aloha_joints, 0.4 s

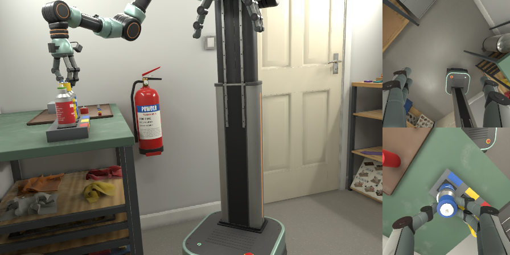R joints 20 25 79 24 -100 -92, 515 -412 1027, 0 0 -100, 5 100 0, 27, tips 0 -22 145, 12 22 146, -12 21 146. L joints 39 -1 76 -1 -115 90, 596 233 1135, 0 0 -100, 0 -100 0, 126, tips 0 75 145, 12 -74 147, -12 -74 147. Torso joints 945. Base. Camera 1282 506 1058, -86 -48 -20, -47 88 -6
[0.678, -0.010, 1.332, -0.009, -2.009, 1.573, 1.00, 0.000, 0.075, 0.145, 0.012, -0.074, 0.147, -0.012, -0.074, 0.147, 0.355, 0.437, 1.382, 0.412, -1.753, -1.603, 0.21, 0.000, -0.022, 0.145, 0.012, 0.022, 0.146, -0.012, 0.021, 0.146, 0.945, 0.000, 0.000, 0.000]

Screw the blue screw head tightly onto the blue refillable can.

[0.678, -0.010, 1.333, -0.009, -2.010, 1.573, 1.00, 0.000, 0.075, 0.145, 0.012, -0.074, 0.147, -0.012, -0.074, 0.147, 0.348, 0.441, 1.389, 0.416, -1.750, -0.744, 0.10, 0.000, -0.003, 0.138, 0.012, 0.008, 0.141, -0.012, 0.006, 0.141, 0.945, 0.000, 0.000, 0.000]
